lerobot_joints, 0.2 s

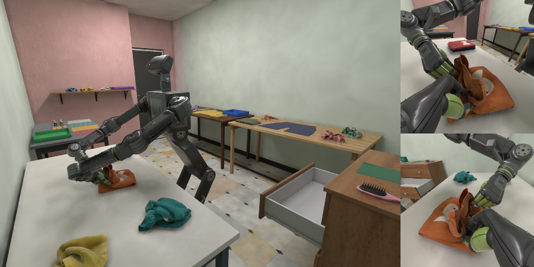R joints 58 18 -72 47 113 -85 -54, 443 -73 828, -60 6 -79, 9 100 0, 0, tips 17 42 123, 20 60 125, 4 55 124, -13 57 123, -29 59 110. L joints 64 9 -84 33 121 -91 -66, 443 62 830, -61 6 -79, 10 99 0, 0, tips 15 -40 124, 17 -56 125, 7 -43 67, -10 -42 59, -21 -40 54. Torso joints 463. Base. Camera 610 1140 1370, -57 -77 -27, -80 60 -2
{"right_j1.pos": 57.9, "right_j2.pos": 18.5, "right_j3.pos": -71.8, "right_j4.pos": 47.0, "right_j5.pos": 113.3, "right_j6.pos": -84.7, "right_j7.pos": -54.2, "right_grip.pos": 0, "right_thumb_x.pos": 16.7, "right_thumb_y.pos": 42.4, "right_thumb_z.pos": 123.1, "right_index_x.pos": 19.8, "right_index_y.pos": 60.0, "right_index_z.pos": 124.8, "right_middle_x.pos": 3.9, "right_middle_y.pos": 54.7, "right_middle_z.pos": 124.3, "right_ring_x.pos": -12.8, "right_ring_y.pos": 56.9, "right_ring_z.pos": 122.5, "right_little_x.pos": -28.9, "right_little_y.pos": 59.3, "right_little_z.pos": 110.2, "left_j1.pos": 64.1, "left_j2.pos": 9.5, "left_j3.pos": -84.3, "left_j4.pos": 33.2, "left_j5.pos": 121.3, "left_j6.pos": -91.0, "left_j7.pos": -66.1, "left_grip.pos": 0, "left_thumb_x.pos": 14.7, "left_thumb_y.pos": -39.6, "left_thumb_z.pos": 124.0, "left_index_x.pos": 16.6, "left_index_y.pos": -55.7, "left_index_z.pos": 125.5, "left_middle_x.pos": 6.8, "left_middle_y.pos": -42.8, "left_middle_z.pos": 66.7, "left_ring_x.pos": -9.8, "left_ring_y.pos": -41.8, "left_ring_z.pos": 58.6, "left_little_x.pos": -21.4, "left_little_y.pos": -40.0, "left_little_z.pos": 53.8, "t1.pos": 463.2, "forward.pos": 0.0, "left.pos": 0.0, "turn_left.pos": 0.0}

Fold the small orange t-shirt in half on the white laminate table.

{"right_j1.pos": 58.1, "right_j2.pos": 17.9, "right_j3.pos": -71.7, "right_j4.pos": 45.0, "right_j5.pos": 113.2, "right_j6.pos": -85.3, "right_j7.pos": -55.5, "right_grip.pos": 34, "right_thumb_x.pos": 15.0, "right_thumb_y.pos": 22.1, "right_thumb_z.pos": 124.2, "right_index_x.pos": 21.2, "right_index_y.pos": 70.5, "right_index_z.pos": 125.0, "right_middle_x.pos": 3.8, "right_middle_y.pos": 69.8, "right_middle_z.pos": 124.8, "right_ring_x.pos": -13.3, "right_ring_y.pos": 69.3, "right_ring_z.pos": 122.1, "right_little_x.pos": -28.2, "right_little_y.pos": 70.1, "right_little_z.pos": 109.4, "left_j1.pos": 64.2, "left_j2.pos": 8.3, "left_j3.pos": -84.3, "left_j4.pos": 30.1, "left_j5.pos": 121.1, "left_j6.pos": -92.0, "left_j7.pos": -67.9, "left_grip.pos": 20, "left_thumb_x.pos": 15.2, "left_thumb_y.pos": -21.9, "left_thumb_z.pos": 123.7, "left_index_x.pos": 15.4, "left_index_y.pos": -71.2, "left_index_z.pos": 125.0, "left_middle_x.pos": 6.7, "left_middle_y.pos": -43.2, "left_middle_z.pos": 71.4, "left_ring_x.pos": -9.9, "left_ring_y.pos": -41.2, "left_ring_z.pos": 62.6, "left_little_x.pos": -20.7, "left_little_y.pos": -39.5, "left_little_z.pos": 59.5, "t1.pos": 463.2, "forward.pos": 0.0, "left.pos": 0.0, "turn_left.pos": 0.0}
